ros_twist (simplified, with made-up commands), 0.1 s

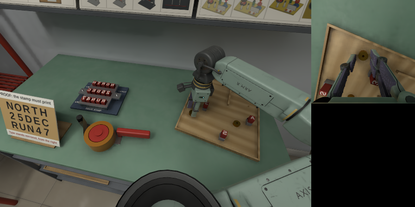R 646 -64 842, 0 0 -100, 99 16 0, 36. Base. Head 12 49. Camera 232 16 1335, 64 14 -76, 21 -98 0

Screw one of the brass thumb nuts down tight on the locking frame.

twist: {linear: {x: 0.000, y: 0.000, z: -0.034}, angular: {x: 0.00, y: 0.00, z: 0.00}}
gripper: {position: 0.036}
cmd_vel: {linear: {x: 0.000, y: 0.000}, angular: {z: 0.00}}
head: {pan: 0.00, tilt: 0.00}
